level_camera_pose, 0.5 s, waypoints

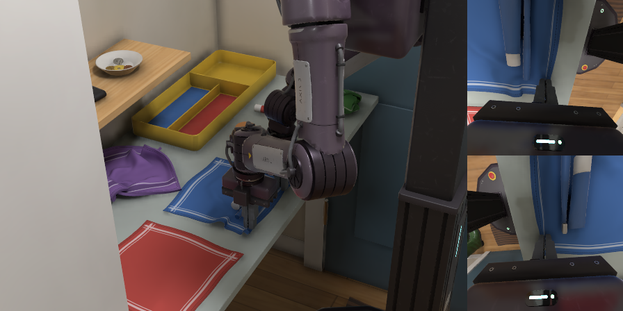R 82 982 1348, 0 100 0, -88 0 48, 2. L 4 982 1209, -1 100 0, 88 1 -48, 2. Base. Camera 995, -2 55 83, 100 3 0
R521745587500600500412500548002 L501745552499600500588501452002 B500500500

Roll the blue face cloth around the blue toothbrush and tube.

R519741588500600500412500548004 L500741553500600500588500452003
